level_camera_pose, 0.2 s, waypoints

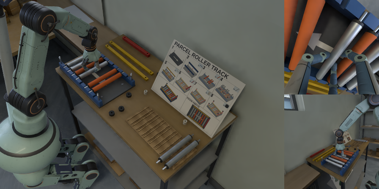R -269 1064 1133, 0 100 -1, -66 0 75, 34, tips 0 -13 144, 22 21 148, -22 21 147. Base. Camera 1108, 0 75 66, 100 0 0
R433766533500600499434500575034t500500500i500500500m500500500 B500500500

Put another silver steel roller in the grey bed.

R432766534500600499434500575021t500499500i501500500m499500500
